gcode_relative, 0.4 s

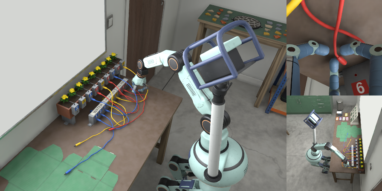R 549 -235 5, 17 0 -98, 86 49 15, 22, tips 0 -19 133, 17 10 133, -17 9 133. Base. Camera -55 1090 1228, 29 -70 -65, -89 -44 8

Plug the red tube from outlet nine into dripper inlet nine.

G91 G1 X4.8 Y-3.4 Z-1.7 A-0.4 B2.8 C3.0 S20.8
M100 (thumb) 0.0 2.5 -0.1
M100 (index) -3.3 -0.9 0.7
M100 (middle) 2.1 -1.2 0.5
